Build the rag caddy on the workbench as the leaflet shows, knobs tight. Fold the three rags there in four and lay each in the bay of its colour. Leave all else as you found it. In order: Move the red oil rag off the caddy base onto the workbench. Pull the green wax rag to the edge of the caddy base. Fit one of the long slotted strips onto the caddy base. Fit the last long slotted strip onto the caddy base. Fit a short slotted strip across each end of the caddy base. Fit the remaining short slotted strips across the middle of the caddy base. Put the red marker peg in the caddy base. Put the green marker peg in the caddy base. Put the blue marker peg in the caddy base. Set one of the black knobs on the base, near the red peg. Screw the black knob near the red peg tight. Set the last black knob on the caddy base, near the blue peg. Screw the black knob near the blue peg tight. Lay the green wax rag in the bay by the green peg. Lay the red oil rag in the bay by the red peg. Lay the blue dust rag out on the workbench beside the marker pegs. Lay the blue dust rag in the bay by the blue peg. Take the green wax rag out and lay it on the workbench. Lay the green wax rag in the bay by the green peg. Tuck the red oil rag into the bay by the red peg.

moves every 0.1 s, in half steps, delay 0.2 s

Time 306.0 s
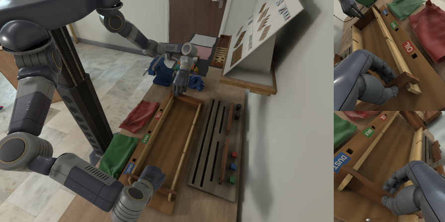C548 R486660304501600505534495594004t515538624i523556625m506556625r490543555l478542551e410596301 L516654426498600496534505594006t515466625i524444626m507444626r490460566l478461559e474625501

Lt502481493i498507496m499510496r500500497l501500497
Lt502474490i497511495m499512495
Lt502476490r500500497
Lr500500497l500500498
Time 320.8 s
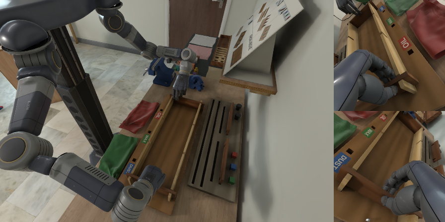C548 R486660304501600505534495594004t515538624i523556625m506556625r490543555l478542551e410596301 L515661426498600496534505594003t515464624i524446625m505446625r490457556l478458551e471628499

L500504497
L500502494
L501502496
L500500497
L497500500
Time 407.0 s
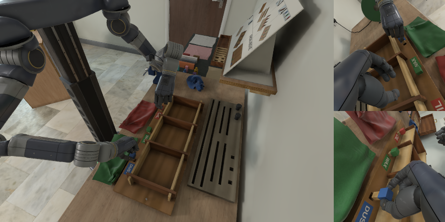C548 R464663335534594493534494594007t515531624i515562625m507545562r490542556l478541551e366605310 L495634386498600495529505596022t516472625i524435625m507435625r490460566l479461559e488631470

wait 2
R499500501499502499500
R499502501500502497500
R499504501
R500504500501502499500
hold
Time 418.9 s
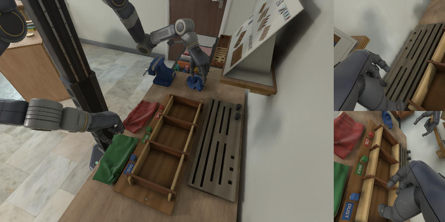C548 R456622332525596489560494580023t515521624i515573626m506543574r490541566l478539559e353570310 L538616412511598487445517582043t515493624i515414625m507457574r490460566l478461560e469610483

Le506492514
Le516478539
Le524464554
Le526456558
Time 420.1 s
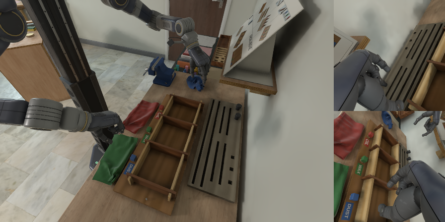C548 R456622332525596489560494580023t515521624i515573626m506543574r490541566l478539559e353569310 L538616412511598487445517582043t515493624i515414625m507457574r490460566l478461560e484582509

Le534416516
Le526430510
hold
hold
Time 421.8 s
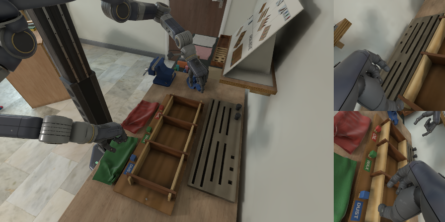C548 R456639332525596489560494580023t515521624i515573626m506543574r490541566l478539559e353587310 L538633412511598487445517582043t515493624i515414625m507457574r490460566l478461560e491581513

R499536501e501538499 L499534501e503536500
R499532501e503536497 L499530501e503534500
R497520500e501528496 L497520500e504526498
R497506500
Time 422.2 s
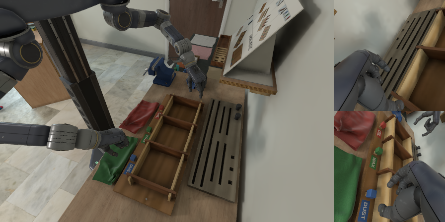C548 R456648332525596489560494580023t515521624i515573626m506543574r490541566l478539559e354596310 L538642412511598487445517582043t515493624i515414625m507457574r490460566l478461560e491589513

hold
hold
hold
hold
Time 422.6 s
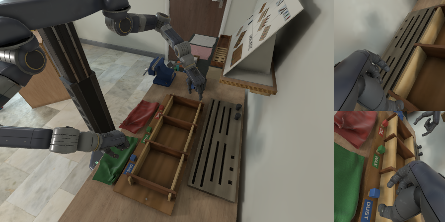C548 R456649332525596489560494580023t515521624i515573626m506543574r490541566l478539559e353597310 L538643412511598487445517582043t515493624i515414625m507457574r490460566l478461560e491591513

R494498500501504501500 L510504506499494499500t500495500i500506500
R490494499501508501500 L525508514497486497500t500496500
R486490495503512503500 L538510520497480497500t500496500i500506500
R483488495503516503500 L545510524497476497500t500501500i500501500
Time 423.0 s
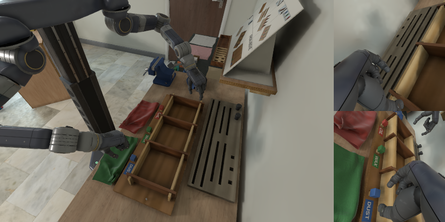C548 R455649332524597489562494578023t515521624i515573626m506543574r490541566l478539559e352597310 L541645413513598486441519579037t515490624i515418625m507457574r490460566l478461560e490593513

R483486495503518503500 L548512527494474498500t500493500i500507500m500500499r500500499l501500499
R481486494504518504500 L548512527496472496500t500498500i500499500m499500500r499500500l501500500
R481486494503518505500 L550512525497472497500
R481488494503518505500 L550512525497474497500t500503500i500495500m500500501r500500501e498528485
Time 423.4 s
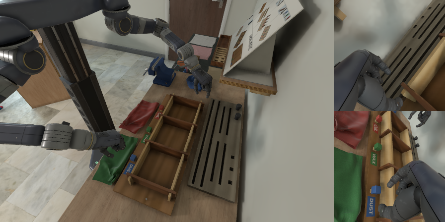C548 R451646330520597489572494569023t515521624i515573626m506543574r490541566l478539559e348595311 L552647419517598486427522565030t515485624i515423625m506457574r490460566l479461559e487600512

R481488494504516504500 L551514524496474496500e498526485
R481488494503516503500 L551514521496474496500t500501500i500499500
R483488493504518504500 L552514514497480497500
R483490493507520504500e483484504 L553514504500486497500t500498500i500501500
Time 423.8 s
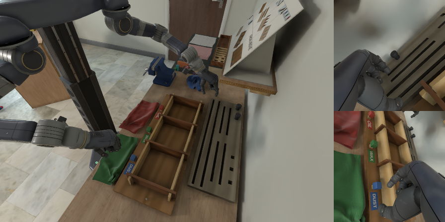C548 R447643329515598489580494559023t515521624i515573626m506543574r490541566l478539559e343592313 L564650424521597487416525549035t515488624i515418625m506457575r490460566l479461560e487606509

R483492493507520504500 L555516498501488499500t500499500
R483492493509518505500 L555516493500490500500
R485492492510518504500 L553516491499492499500t500495500i500505500m500500499r500500499l500500499
R484492494510520504500 L553516491500492497500t500498500i500503500l500501500
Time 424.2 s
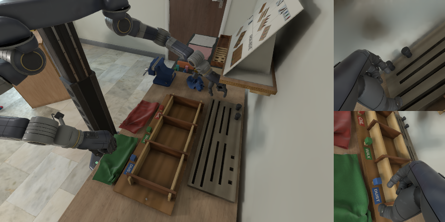C548 R444642327511599492588494548023t515521624i515573626m506543574r490541566l478539559e340589314 L575654424523597489413525541034t515487624i515419625m506457575r490460566l479461560e491608504

R483492493507518504500 L553518494501492499500t500493499i500507499l500500499e532492461
R483492493507518504500 L553516494500492500500t500501500i499500500l500500501e533488460
R484492494507518504500 L555516493500494500500t499500500i500499500m500500501r500500501l500500501e531490456
R485494492506518502500 L555514490500496500500l501500500e533488451
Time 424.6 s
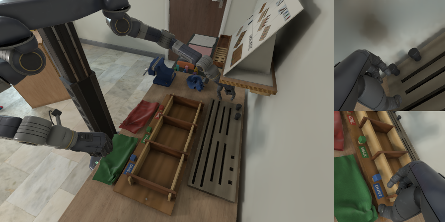C548 R440640326507600499594494533023t515521624i515573626m506543574r490541566l478539559e336588316 L589658422523597490410525535026t516482624i515425625m506457574r490460566l479461559e499607493

R487496494504516501500 L554514484500496500500e535482446
R489498498501514501500 L551514484501498501500t500499500
R490498499500510500500 L540508488501500501500t500495500i500505500m500500499r500500499l500500499
R493500499500506500500 L526504491501500501500t500499500i500501500l499500500
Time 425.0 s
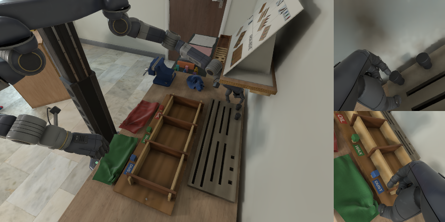C548 R438639324505600501597494522023t515521624i515573626m506543574r490541566l478539559e333587318 L599662419522597491409524533028t515483624i515423625m506457575r490460566l479461560e505604485

R496500502500504500500 L512500495t500501500
hold
R497498500 Lm500500501r500500501l501500500
hold
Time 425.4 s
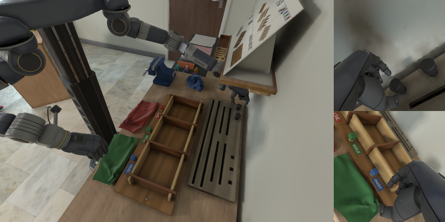C548 R437639324505600501598495517023t515521624i515573626m506543574r490541566l478539559e332586319 L605663417521597492409523534027t515482624i515424625m506457574r490460566l478461560e509602477

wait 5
L497502500
L499506499500500503500
L500508497t500497500i500502500m500500499r500500499
L501506496500500503500t501492499i501506499m500500497r500499498l500500498
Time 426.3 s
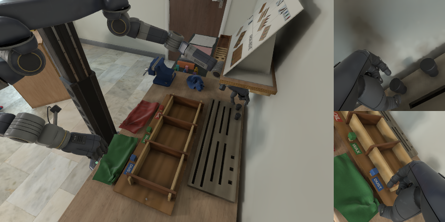C548 R437639324505600501598495517023t515521624i515573626m506543574r490541566l478539559e331586319 L605664417521597492408522534027t515483624i515424625m506457575r490460566l479461560e509602476

L500508497502500504500t500498500i500501500m500500499r500499500l499500500
L501506499505500507500t500502500m500500501r500500501l500500501
L500506500503500508500i499498501
L500506500502500510500t500501500
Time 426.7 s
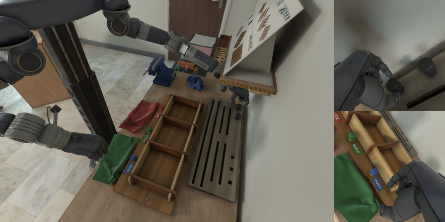C548 R437639324505600501598495517023t515521624i515573626m506543574r490541566l478539559e332586319 L605665416518598493408520534020t515478624i516428624m506457573r490459565l479461559e510602474

L500504500503500508500
hold
hold
hold
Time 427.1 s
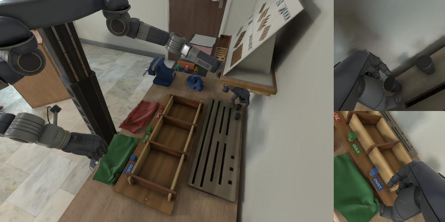C548 R437639324505600501598495517023t515521624i515573626m506543574r490541566l478539559e332586319 L605667416511599496407512534024t515481624i515425625m506457574r490460566l479461560e511601469

hold
Lt500496500i500505500
Lt500490500
Lt500496500i500506500
Lt500496500i500506500
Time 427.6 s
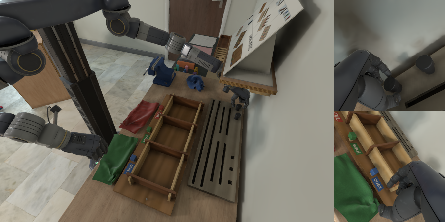C548 R437639324505600501598495517023t515521624i515573626m506543574r490541566l478539559e331586319 L606667416511599496407512534018t515476624i515429626m506457574r490460566l479461560e511601469

Lt500497500i500506500
Lt501496499i501505499r500500499l500500499
Lt501490498i502510497m500500497r500500497l500500497
Lt501486496i502513495l501500497
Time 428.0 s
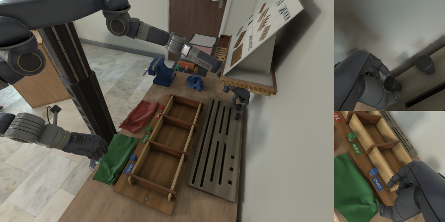C548 R437639324505600501598495517023t515521624i515573626m506543574r490541566l478539559e331586319 L606667416511599496407512534014t515474624i515433626m506457574r490460566l479461560e511600469

Li501512496m500500497r500500497
Lt501485496i501513497m500500497r500500497l501499497
Lm500500497
Lm500500497r500500497l500500498
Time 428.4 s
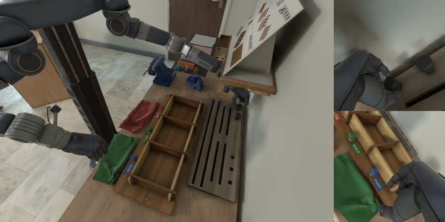C548 R437639324505600501598495517023t515521624i515573626m506543574r490541566l478539559e332586319 L606667416511599496407512534012t515473624i515434625m506456571r490460563l479461557e511601469

Li502514496m500500497r500500497l500500498
hold
Lm500500497r499499498l500499498
hold
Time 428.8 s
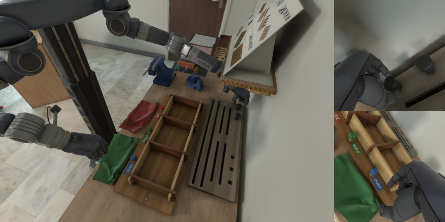C548 R437639324505600501598495517023t515521624i515573626m506543574r490541566l478539559e331586319 L606667416511599496407512534012t515473624i515434625m507456566r491460559l479460553e511601469

L496496502
L496494502m500499498r500499499l500499499
L499492501
L499492501
Lr500499499
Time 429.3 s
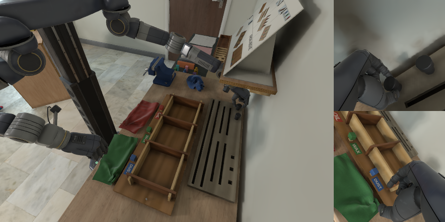C548 R437639324505600501598495517023t515521624i515573626m506543574r490541566l478539559e331586319 L605667416511599496407512534013t515473624i515434625m507456563r490459557l478459552e511600469

hold
hold
L495492503498500493500
L488484505495500485500
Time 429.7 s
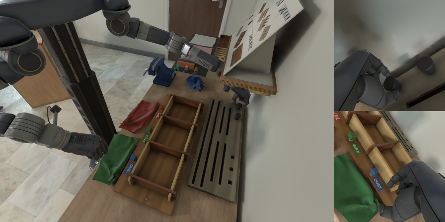C548 R437639324505600501598495517023t515521624i515573626m506543574r490541566l478539559e331586319 L606666416511599496407512534013t515473624i515434625m507455563r490458556l478458551e511600469

L469480510493500483500
L451480516495500488500e474510571
L443482519497500492500e470512567
L440482519
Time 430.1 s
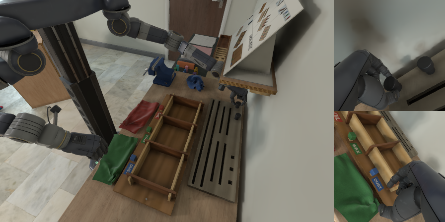C548 R437639324505600501598495517023t515521624i515573626m506543574r490541566l478539559e331586319 L600662418522597493409523533013t515473624i515434625m507455563r490458556l478458551e507602482

L442482518
L441484515500500503500
L441484515
L441482515500500506500e477500535
